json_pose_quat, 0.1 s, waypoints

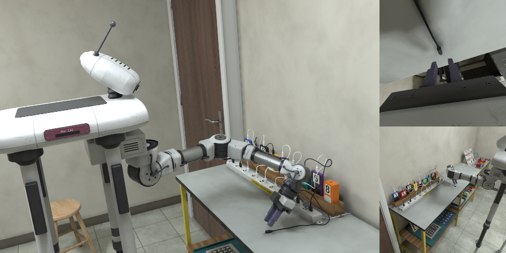R 660 -204 53, -58 13 -81, -23 -97 1, 27. Base. Camera -45 -1393 822, 32 91 -26, 93 -35 -10
{"arm": {"position": [0.660, -0.204, 0.053], "rotation": [0.033, -0.944, 0.109, 0.309], "gripper": 0.027}, "base": [0.000, 0.000, 0.000]}

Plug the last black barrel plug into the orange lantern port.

{"arm": {"position": [0.661, -0.204, 0.039], "rotation": [0.033, -0.946, 0.108, 0.305]}}
